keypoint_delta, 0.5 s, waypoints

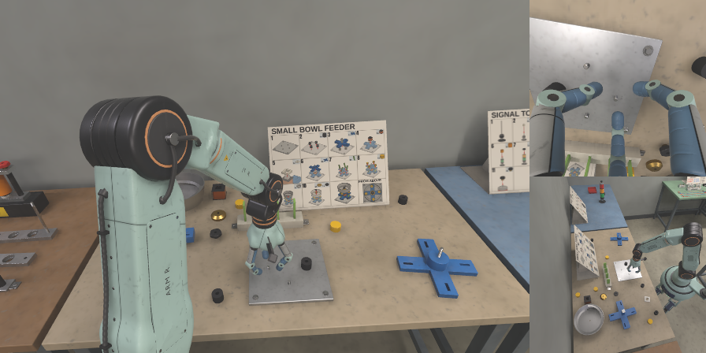R -23 648 574, 1 100 0, -94 1 33, 45, tips 0 -30 146, 27 15 146, -27 16 146. Base. Camera 718, -3 54 84, 100 5 0

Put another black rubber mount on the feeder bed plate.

R362510450501502499492499502t500500500i500501500m499500500
